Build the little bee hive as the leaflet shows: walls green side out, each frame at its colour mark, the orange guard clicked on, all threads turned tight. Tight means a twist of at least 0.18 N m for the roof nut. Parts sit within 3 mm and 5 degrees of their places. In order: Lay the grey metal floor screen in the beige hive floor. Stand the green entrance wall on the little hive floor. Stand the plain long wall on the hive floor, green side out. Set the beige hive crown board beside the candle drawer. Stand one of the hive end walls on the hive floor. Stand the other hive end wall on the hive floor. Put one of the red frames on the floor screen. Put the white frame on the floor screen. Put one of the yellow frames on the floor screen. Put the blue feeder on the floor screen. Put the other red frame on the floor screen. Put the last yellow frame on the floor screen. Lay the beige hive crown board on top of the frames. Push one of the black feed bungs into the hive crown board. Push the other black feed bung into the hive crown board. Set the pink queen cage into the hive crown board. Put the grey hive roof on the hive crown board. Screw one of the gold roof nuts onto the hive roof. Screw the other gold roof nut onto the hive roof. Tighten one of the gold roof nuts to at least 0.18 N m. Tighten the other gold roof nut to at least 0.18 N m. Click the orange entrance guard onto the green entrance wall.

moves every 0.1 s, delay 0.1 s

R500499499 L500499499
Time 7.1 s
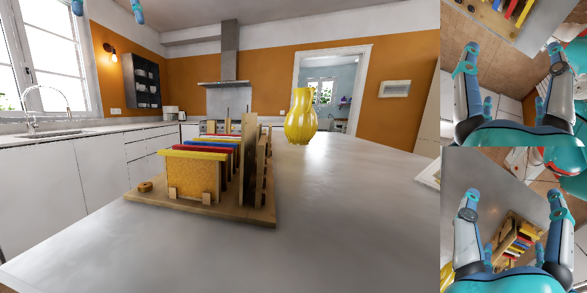C512 R523466274500600499413500549126t500427623i572500623m500572623r428500623e585439249 L451453323500600500587500451126t500573623i573500623m500427623r427500623e390425293 E530512

R500496499e499503503 L500496499e500505508
R499489499e496503507 L499488499e500508518
R499481500e495498508 L498481500e501506522
R499476500e496489505 L498477500e503500520
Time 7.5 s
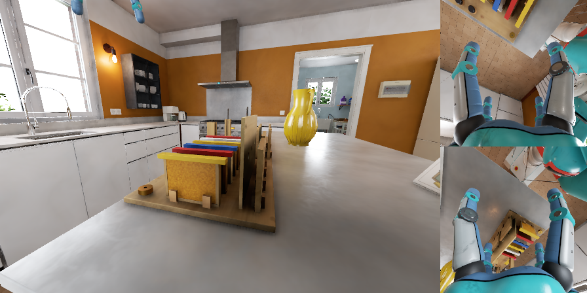C512 R523465274500600499413500549126t500427623i572500623m500572623r428500623e584442251 L451453323500600500587500451126t500573623i573500623m500427623r427500623e390429296 E530512

R500476499e498483502 L499476499e503491512
R500481499e500482500 L500480499e500484504
R500488499e501488500 L500487499e499487500
hold
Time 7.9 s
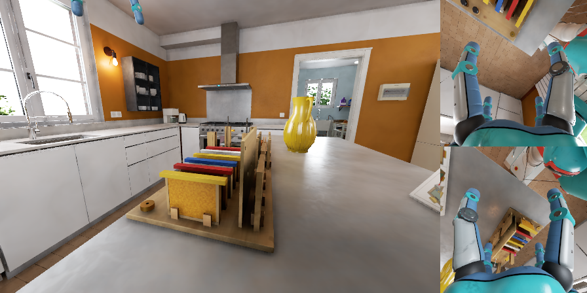C512 R523466274500600499413500549126t500427623i572500623m500572623r428500623e583445252 L451453323500600500587500451126t500573623i573500623m500427623r427500623e391435302 E530512

L500499500
hold
hold
hold
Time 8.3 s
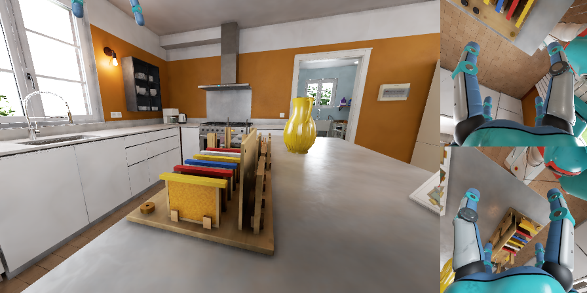C512 R523466274500600499413500549126t500427623i572500623m500572623r428500623e583445252 L451454323500600500587500451126t500573623i573500623m500427623r427500623e391435302 E530512

B500500502
B499500506
B499500514
B498500523
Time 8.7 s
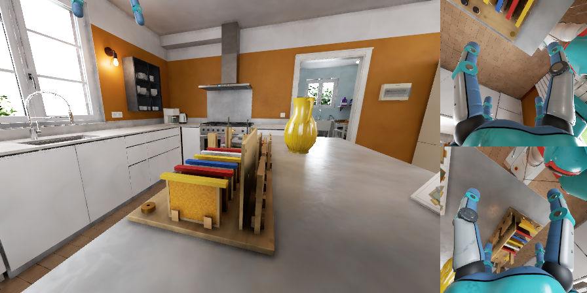C512 R523466274500600499413500549126t500427623i572500623m500572623r428500623e583444251 L451454323500600500587500451126t500573623i573500623m500427623r427500623e391434302 E530512

Le499497497 B497501530
L498499498 B497502535
R499499500 B496503542
B495504549
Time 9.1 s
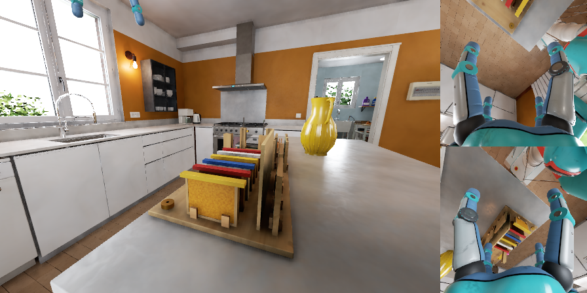C512 R523466274500600499413500549126t500427623i572500623m500572623r428500623e584445251 L451454323500600500587500451126t500573623i573500623m500427623r427500623e392434303 E530512

R499499500 L499499500 B495505557
B495506563
B494508568
B493509573
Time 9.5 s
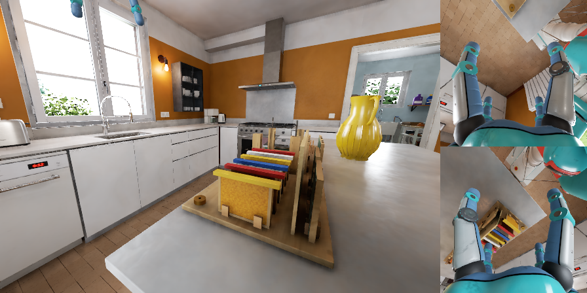C512 R523466274500600499413500549126t500427623i572500623m500572623r428500623e584445250 L451454323500600500587500451126t500573623i573500623m500427623r427500623e392434304 E530512

L499498499 B493511579
B493513584
B492515588
R499499501 B492517591
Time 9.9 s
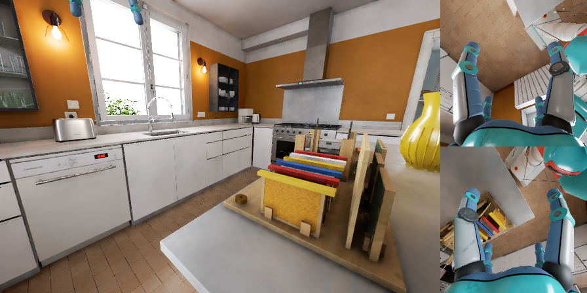C512 R523466274500600499413500549126t500427623i572500623m500572623r428500623e584445250 L450453323500600500587500451126t500573623i573500623m500427623r427500623e393434304 E530512

L500499499 B493519597
B494521599
L499499501500499500500 B495524599
B496525601
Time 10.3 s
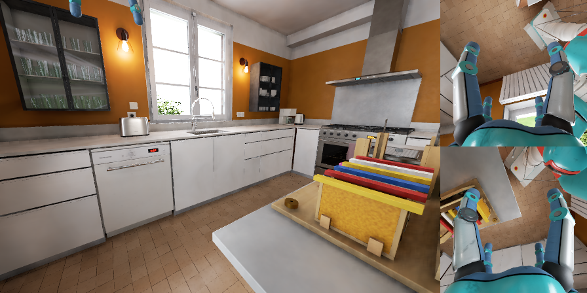C512 R522466275500600499413500549126t500427623i572500623m500572623r428500623e584445250 L450454323500600500587500451126t500573623i573500623m500427623r427500623e393434304 E530512

B497527600
B497530591
B497532586
L501499500 B497534582
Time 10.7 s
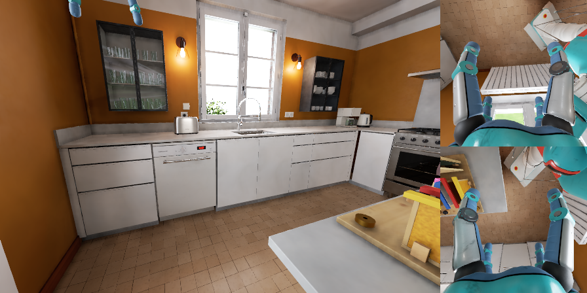C512 R522466275500600499413500549126t500427623i572500623m500572623r428500623e584444250 L450453323500600500588500452126t500573623i573500623m500427623r427500623e393434304 E530512

B497537577
B497539569
B497541564
L501499500 B496542558
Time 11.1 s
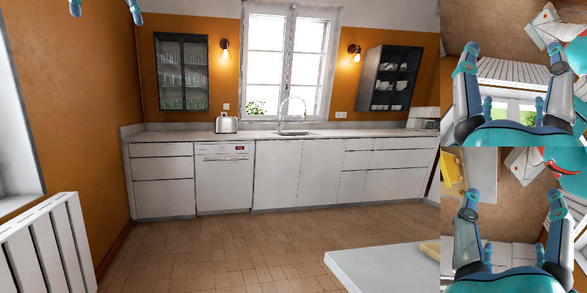C512 R522466275500600499413500549126t500427623i572500623m500572623r428500623e584444250 L450453323500600500588500452126t500573623i573500623m500427623r427500623e392434304 E530512

B496544551
B496546550
B497547545
L499499501500501500500 B497549530
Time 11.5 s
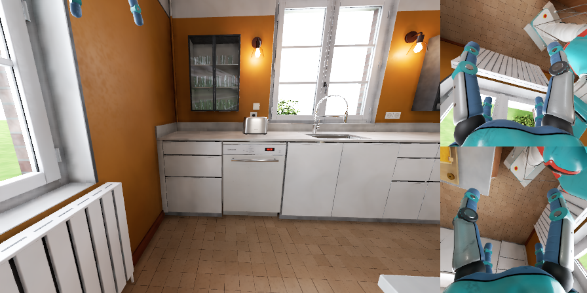C512 R522466275500600499413500549126t500427623i572500623m500572623r428500623e583445251 L450453323500600500588500452126t500573623i573500623m500427623r427500623e392434303 E530512

L501499501 B497551518
B497551518
B497552517
B497553505
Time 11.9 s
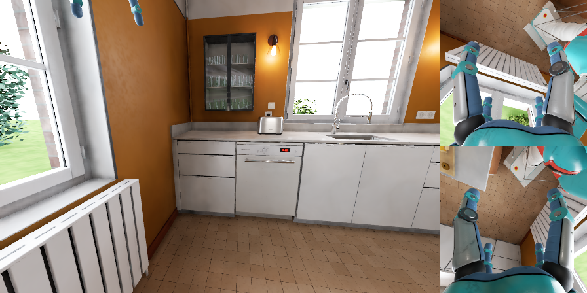C512 R522466275500600499413500549126t500427623i572500623m500572623r428500623e583444251 L451453323500600500587500451126t500573623i573500623m500427623r427500623e391434302 E530512

L501499500
R502499499
hold
hold
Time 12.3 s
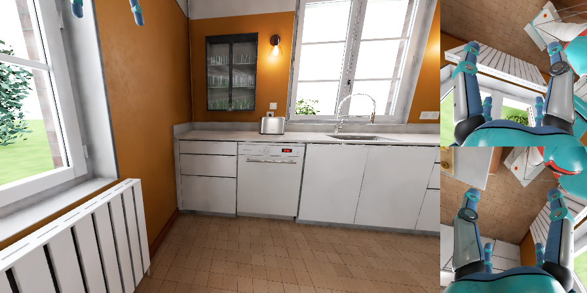C512 R522466275500600499413500549126t500427623i572500623m500572623r428500623e583444252 L451453324500600500587500451126t500573623i573500623m500427623r427500623e390434301 E530512

hold
hold
B500500502
B502500510
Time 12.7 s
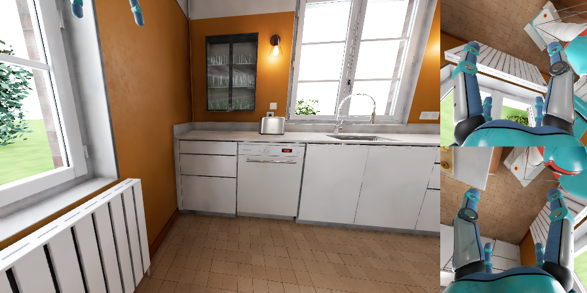C512 R523466275500600499413500549126t500427623i572500623m500572623r428500623e583444252 L451453324500600500587500451126t500573623i573500623m500427623r427500623e390434301 E530512

B503500528
B503501546
L496499498 B506503548
R499499499 B509505554
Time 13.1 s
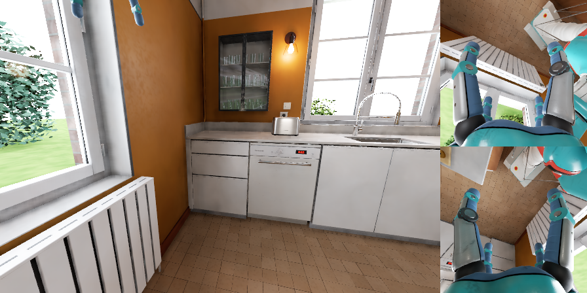C512 R522466275500600499413500549126t500427623i572500623m500572623r428500623e584445250 L451453324500600500587500451126t500573623i573500623m500427623r427500623e392434303 E530512

B511506561
R499499502 B511507563
B511509562
B511512556
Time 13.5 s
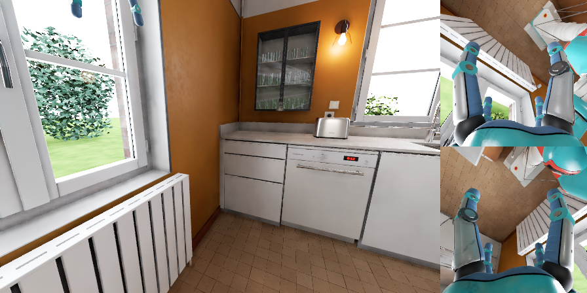C512 R522466275500600499413500549126t500427623i572500623m500572623r428500623e583445249 L450454323500600500587500451126t500573623i573500623m500427623r427500623e392434303 E530512

B510514549
B509516539
B507517528
L500498499 B504519515
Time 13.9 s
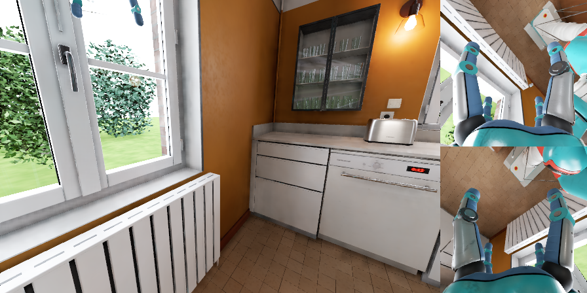C512 R522466275500600499413500549126t500427623i572500623m500572623r428500623e583444250 L450454323500600500587500451126t500573623i573500623m500427623r427500623e391434302 E530512

B501520505
L499498498 B501520503
R499498497 B504520500
B508520496
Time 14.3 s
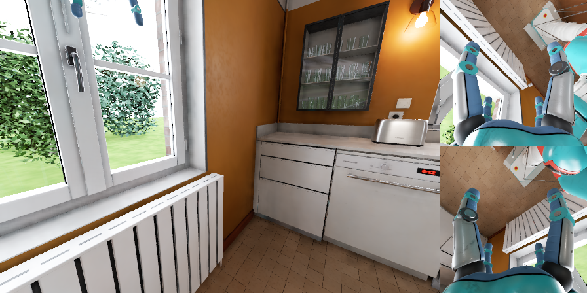C512 R522466275500600499413500549126t500427623i572500623m500572623r428500623e583444252 L450453324500600500587500451126t500573623i573500623m500427623r427500623e391434301 E530512

B513520487
L501499500 B517520476
B521520465
R500499499 B524519455
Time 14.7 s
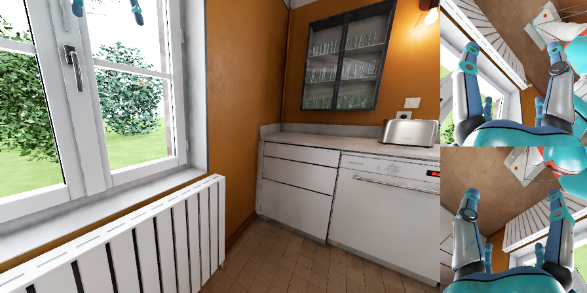C512 R522466275500600499413500549126t500427623i572500623m500572623r428500623e582444251 L451453324500600500587500451126t500573623i573500623m500427623r427500623e390434300 E530512

L501499500 B528518448
B532517443
B535515440
R501499500 B539513436
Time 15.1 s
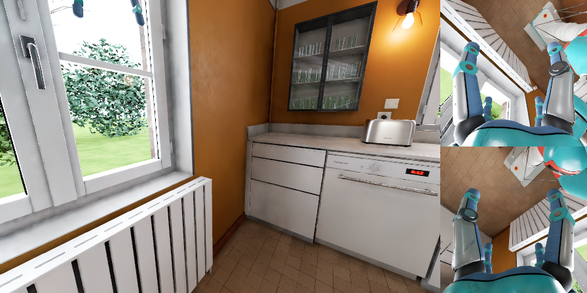C512 R522466275500600499413500549126t500427623i572500623m500572623r428500623e582445252 L451453324500600500587500451126t500573623i573500623m500427623r427500623e389434299 E530512

L501499501 B542511434
B545509431
B548507427
B551504424
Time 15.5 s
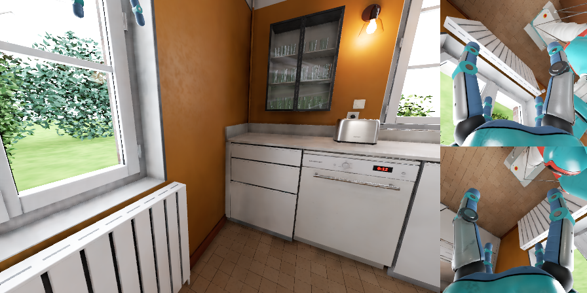C512 R522466274500600499413500549126t500427623i572500623m500572623r428500623e581445251 L451453324500600500587500451126t500573623i573500623m500427623r427500623e388434298 E530512

B553502422
L501499500 B556499423
B558497426
R501499500 L501499500 B561495429
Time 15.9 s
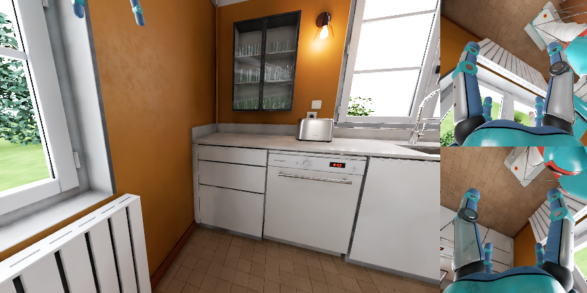C512 R522466274500600499413500549126t500427623i572500623m500572623r428500623e581445252 L451453324500600500587500451126t500573623i573500623m500427623r427500623e387434296 E530512

B563493433
B565491435
B567489440
B570488447
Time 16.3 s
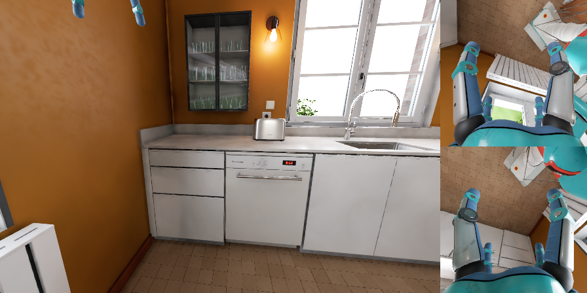C512 R523466275500600499413500549126t500427623i572500623m500572623r428500623e580445251 L451453324500600500587500451126t500573623i573500623m500427623r427500623e387434295 E530512

B571488453
L500499499 B571488456
B573486456
B575485455
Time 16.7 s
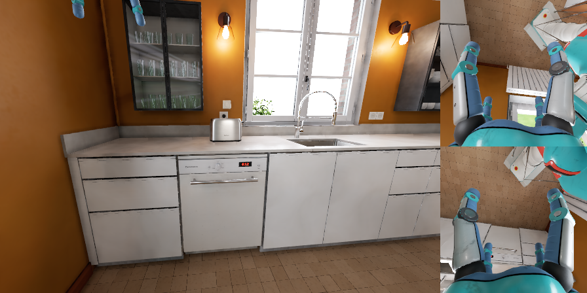C512 R523466275500600499413500549126t500427623i572500623m500572623r428500623e581445251 L451454324500600500587500451126t500573623i573500623m500427623r427500623e387434295 E530512

B576484452
B578484450
B578483451
B579482451
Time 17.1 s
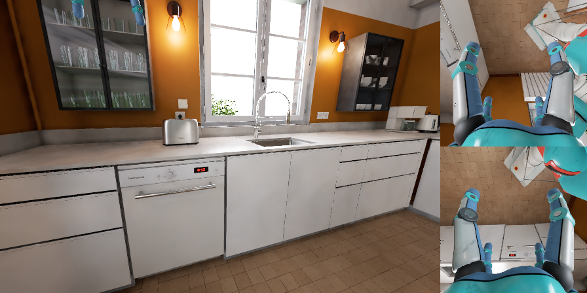C512 R523466275500600499413500549126t500427623i572500623m500572623r428500623e580445251 L451454324500600500587500451126t500573623i573500623m500427623r427500623e387434295 E530512

B580481451
B579480450
B577480450
B577478453
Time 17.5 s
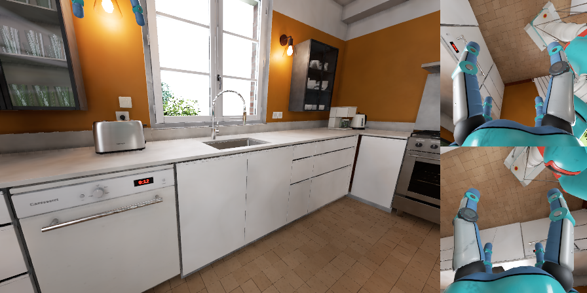C512 R523466275500600499413500549126t500427623i572500623m500572623r428500623e580444250 L451454324500600500587500451126t500573623i573500623m500427623r427500623e387434294 E530512

B577477454
B574477454
B573475453
B572474456
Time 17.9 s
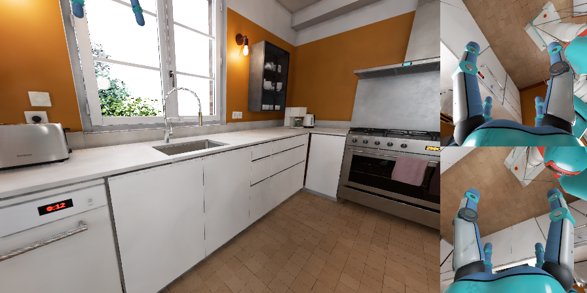C512 R523466275500600499413500549126t500427623i572500623m500572623r428500623e580444251 L451454324500600500587500451126t500573623i573500623m500427623r427500623e387434295 E530512

B571473458
B569472458
B566472459
R500499498 B563470462
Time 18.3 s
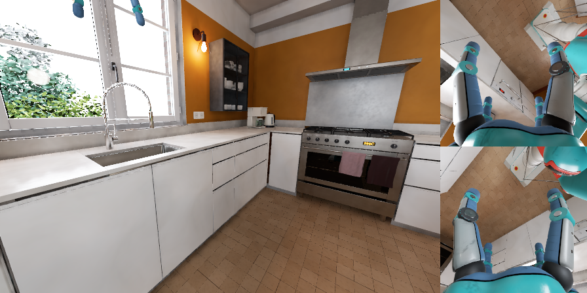C512 R523466275500600499413500549126t500427623i572500623m500572623r428500623e580444251 L451454324500600500587500451126t500573623i573500623m500427623r427500623e387434295 E530512

B561469465
B559468467
B557467468
B554466470
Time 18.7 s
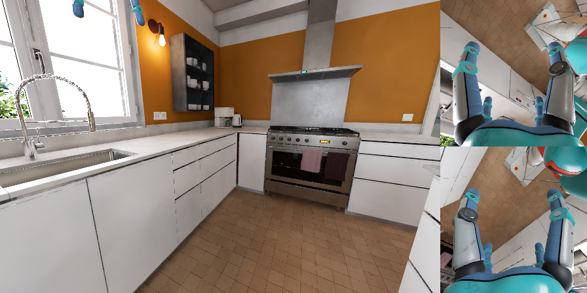C512 R523466274500600499413500549126t500427623i572500623m500572623r428500623e581445251 L451454324500600500587500451126t500573623i573500623m500427623r427500623e388434296 E530512

B552466474
B549465477
B547464480
B545463482
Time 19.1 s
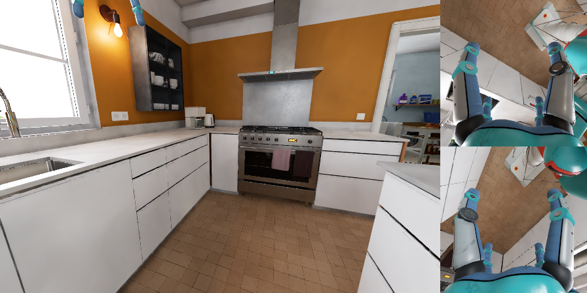C512 R523466274500600499413500549126t500427623i572500623m500572623r428500623e581445251 L451454324500600500587500451126t500573623i573500623m500427623r427500623e388434297 E530512

L500499499 B543462485
B542462487
B539461491
B536461494
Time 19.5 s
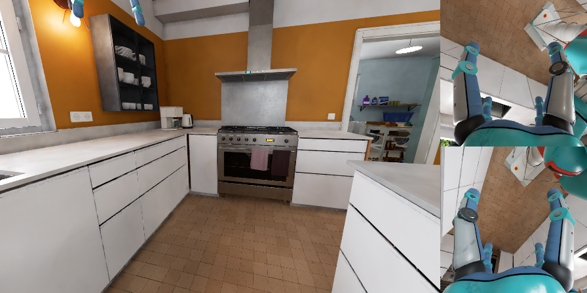C512 R523466274500600499413500549126t500427623i572500623m500572623r428500623e582445251 L451454324500600500587500451126t500573623i573500623m500427623r427500623e389434298 E530512

B533460497
B529460500
L498498497 B526459503
B522459507
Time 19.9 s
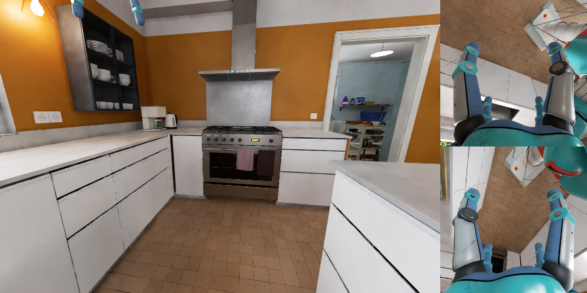C512 R523466274500600499413500549126t500427623i572500623m500572623r428500623e582444251 L451454323500600500587500451126t500573623i573500623m500427623r427500623e389434299 E530512

B518458510
B513458514
B509457517
B506457518
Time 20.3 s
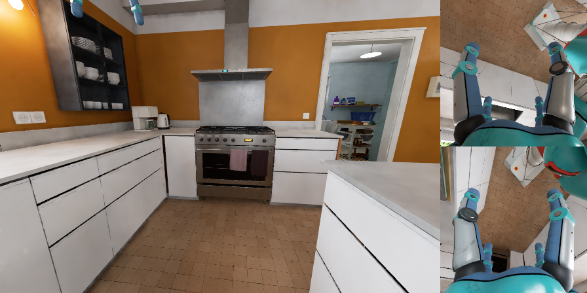C512 R523466274500600499413500549126t500427623i572500623m500572623r428500623e583444251 L451453323500600500587500451126t500573623i573500623m500427623r427500623e390434301 E530512

B505457509
B506458492
B507458479
B509458476
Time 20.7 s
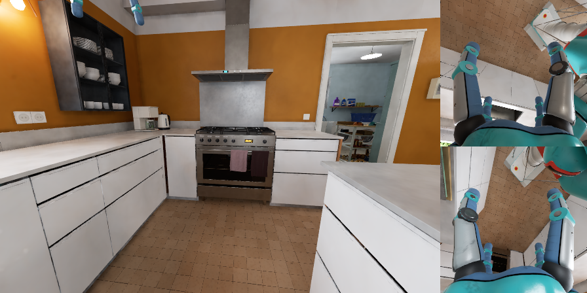C512 R523466274500600499413500549126t500427623i572500623m500572623r428500623e583445253 L451453323500600501587500451126t500573623i573500623m500427623r427500623e390434300 E530512

L501499501 B511458474
B513457473
B514455469
B515454462
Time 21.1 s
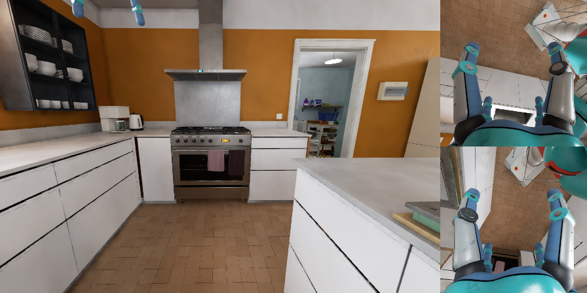C512 R523466274500600499413500549126t500427623i572500623m500572623r428500623e582445253 L451453323500600500587500451126t500573623i573500623m500427623r427500623e389434299 E530512

B516453456
L501499500 B517452451
B517450446
R502499500 B518449443
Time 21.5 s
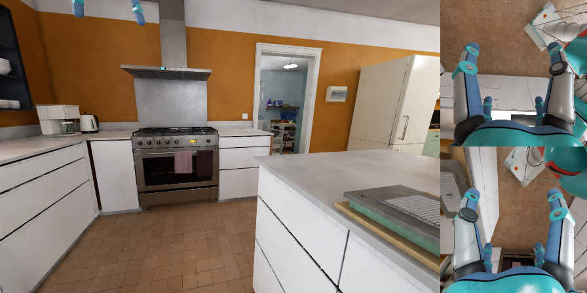C512 R523466274500600499413500549126t500427623i572500623m500572623r428500623e582445254 L451453323500600500587500451126t500573623i573500623m500427623r427500623e388434298 E530512

B518447441
B519445439
B519443438
B518441437
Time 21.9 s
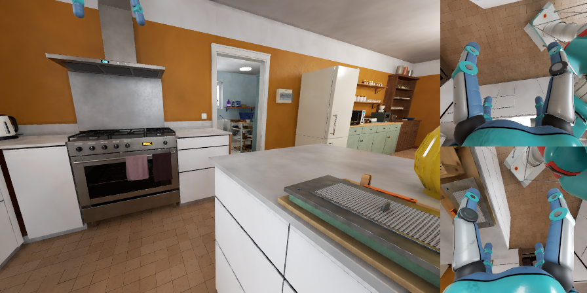C512 R523466274500600499413500549126t500427623i572500623m500572623r428500623e582445254 L451453323500600500587500451126t500573623i573500623m500427623r427500623e388434297 E530512

L501499500 B518439438
R500499499 B518437441
B517435444
B515433446
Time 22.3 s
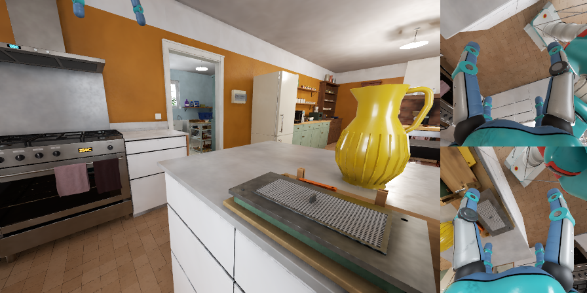C512 R523466274500600499413500549126t500427623i572500623m500572623r428500623e582445253 L451453324500600500587500451126t500573623i573500623m500427623r427500623e388434297 E530512

B514431451
B513429456
B512427462
L500499499 B510425467
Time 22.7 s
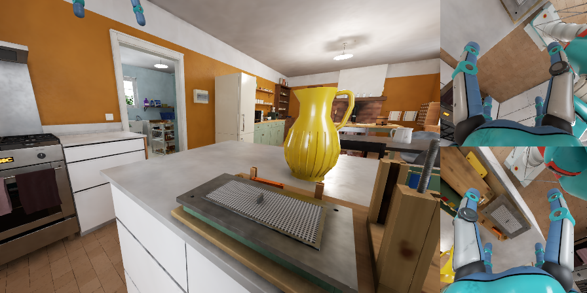C512 R523466274500600499413500549126t500427623i572500623m500572623r428500623e582445253 L451453324500600500587500451126t500573623i573500623m500427623r427500623e389434298 E530512

B508423474
B507422481
B505420489
B502419496
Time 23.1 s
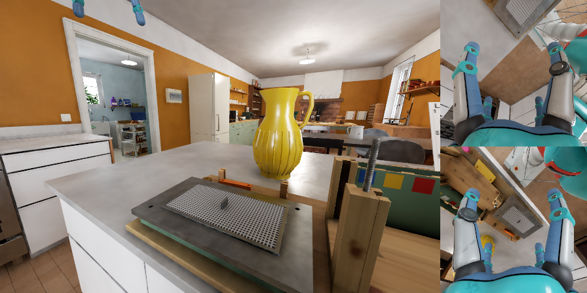C512 R523466274500600499413500549126t500427623i572500623m500572623r428500623e583445252 L451453323500600500587500451126t500573623i573500623m500427623r427500623e390434299 E530512

B500418505
L497498496 B499417514
hold
hold
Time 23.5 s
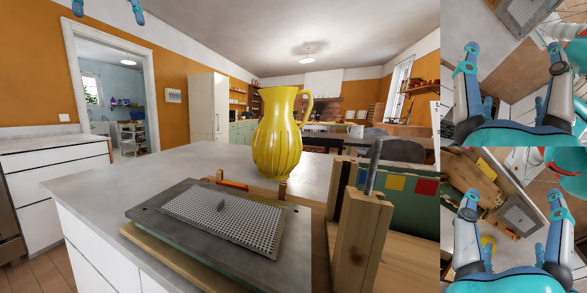C512 R523466274499600499413500549126t500427623i572500623m500572623r428500623e584445250 L451453323500600500587500451126t500573623i573500623m500427623r427500623e393434304 E530512

L502499500
hold
hold
L498499500
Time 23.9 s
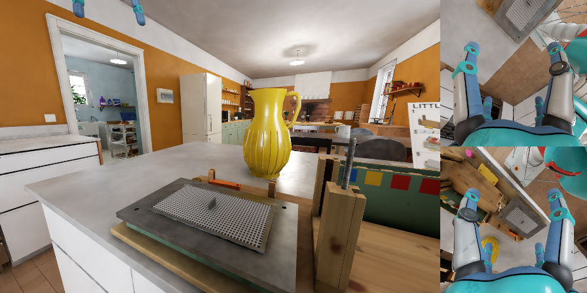C512 R523466274500600499413500549126t500427623i572500623m500572623r428500623e582445252 L452453323500600500587500451126t500573623i573500623m500427623r427500623e389434300 E530512

hold
hold
hold
R505500502 L505499502 B500500500
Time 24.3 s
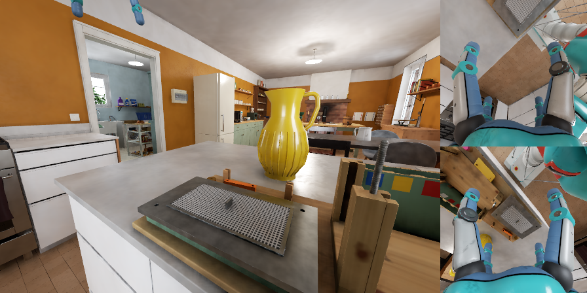C511 R523466274500600499413501549126t500427623i572500623m500572623r428500623e584445253 L451453323501600501587500451126t500573623i573500623m500427623r427500623e391434302 E530512

R504500504 L504500504 E490502
R493498501500499500500 L491499498500499499500 E466509
L491499497500499499500 E433517
R500499498500500500500 L501498499 E401525
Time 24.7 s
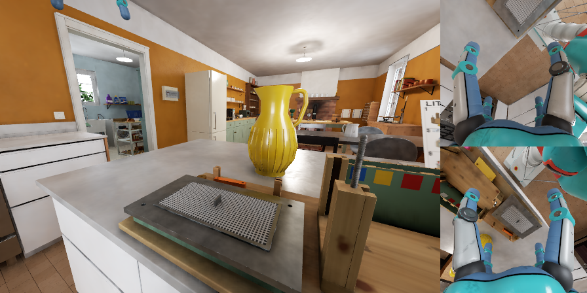C513 R518465276500600499409500541126t500427623i572500623m500572623r428500623e581444258 L443453319501600500591499459126t500573623i573500623m500427623r427500623e385434292 E525513

E380530
E374532
E385529
E412522
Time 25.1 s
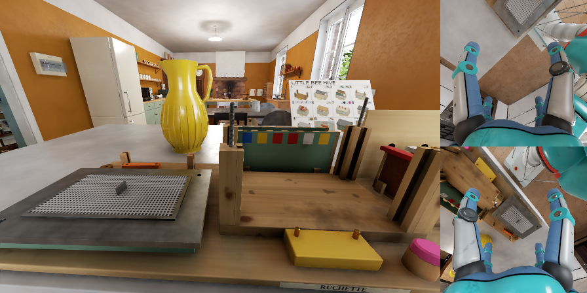C520 R492462279500600499400500493126t500427623i572500623m500572623r428500623e555441293 L405450281500600500600500507126t500573623i573500623m500427623r427500623e367431229 E497521

E447513
hold
hold
hold
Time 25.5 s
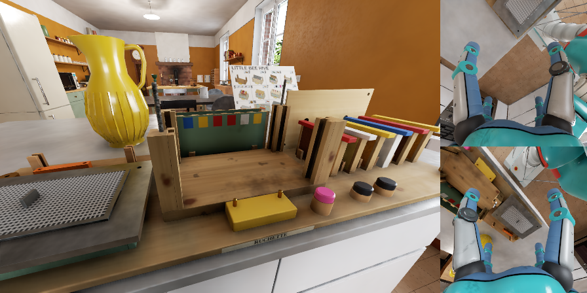C523 R480461276501600499405500469126t500427623i572500623m500572623r428500623e537440304 L395448257500600500595500531126t500573623i573500623m500427623r427500623e370429197 E483524

hold
hold
hold
R502499500500503500500t500505500i495500500m500495500r505500500 L501501500t500495500i495500500m500505500r505500500
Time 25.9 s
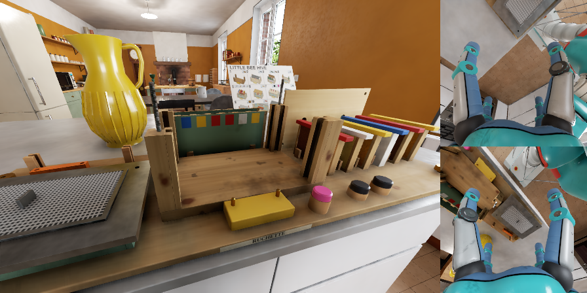C523 R479461275501600499405500469126t500427623i572500623m500572623r428500623e537439304 L395448256500600500595500531126t500573623i573500623m500427623r427500623e370429197 E483524

R505500502500507500500t500512500i488500500m500488500r512500500e510493501 L503504501500499500500t500488500i488500500m500512500r512500500
R512502506500515500500e524482502 L507512505500496500500t500488500i488500500m500512500r512500500
R519503510501524500500t500510499i490500499m500490499r510500499e536473500 L512521509500493500500t500490500i489500500m500511500r511500500
R525505513500533500500t500507499i490500499m500490499r510500499e542477501 L516529513500491500500t500494500i489500500m500511500r511500500
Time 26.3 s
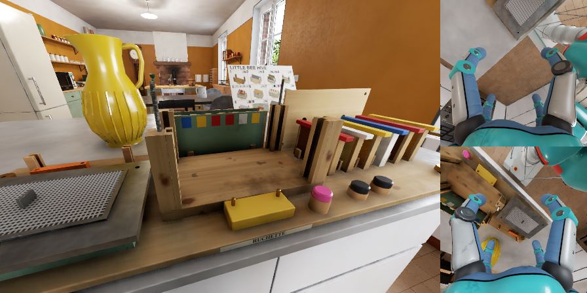C523 R483462278501600499401501485110t500439623i561500624m500561624r439500624e542436305 L397453258500600500594500535109t500561623i561500623m500439623r439500624e370430197 E483524

R529506515500538500500t500506500i489500500m500489500r511500500e541488503 L518533514500490500500t500495500i489500500m500511500r511500500
R530506517500541500500t500505500i488500500m500488500r512500500e539495504 L519535515500490500500t500495500i489500500m500511500r511500500
R530507517500541500500t500505500i487500500m500487500r513500500e538498503 L519535515500490500500t500494500i489500500m500511500r511500500
R530507517500541500500t500507500i488500500m500488500r512500500e538498501 L519535515500490500500t500493500i489500500m500511500r511500500
